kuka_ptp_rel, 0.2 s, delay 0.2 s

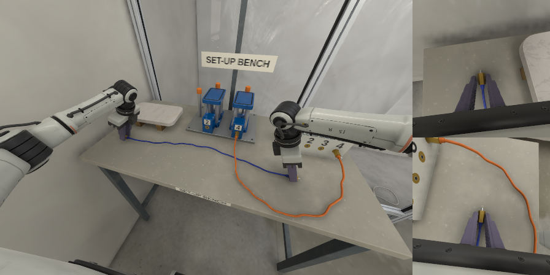R joints 95 24 -107 84 -95 98 -27, 503 -219 836, -3 -41 -91, -100 7 0, 17. L joints 68 50 -61 69 48 -100 98, 550 521 838, 2 43 -90, 100 -5 0, 24. Torso joints 295. Camera 152 20 1272, 73 18 -66, 24 -97 0

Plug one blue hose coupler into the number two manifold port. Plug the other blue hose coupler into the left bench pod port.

R: PTP_REL {A1 1.22, A2 0.42, A3 0.48, A4 0.82, A5 0.63, A6 0.95, A7 -0.43}
R: GRIP(0.0)
L: PTP_REL {A1 2.09, A2 0.66, A3 -1.79, A4 1.45, A5 1.56, A6 -0.99, A7 0.45}
L: GRIP(0.0)
